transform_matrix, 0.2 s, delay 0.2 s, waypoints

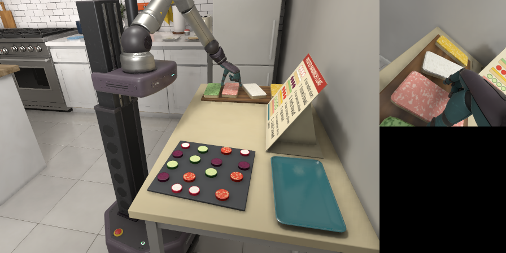R 288 513 56, 0 0 -100, 98 21 0, 63, tips 15 -8 124, 16 97 126, 6 44 74, -10 40 66, -21 39 59. Base. Camera 683 -800 522, -40 78 -47, 90 44 -4
matrix: -0.213 0.977 -0.002 0.288 0.977 0.213 0.001 0.513 0.001 -0.002 -1.000 0.056; gripper: 0.063; thumb: 0.015 -0.008 0.124; index: 0.016 0.097 0.126; middle: 0.006 0.044 0.074; ring: -0.010 0.040 0.066; little: -0.021 0.039 0.059
base: 0.000 0.000 0.000

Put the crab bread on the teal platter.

matrix: -0.214 0.977 -0.002 0.290 0.977 0.214 0.000 0.511 0.000 -0.002 -1.000 0.032; index: 0.016 0.101 0.125
base: 0.000 -0.001 0.000
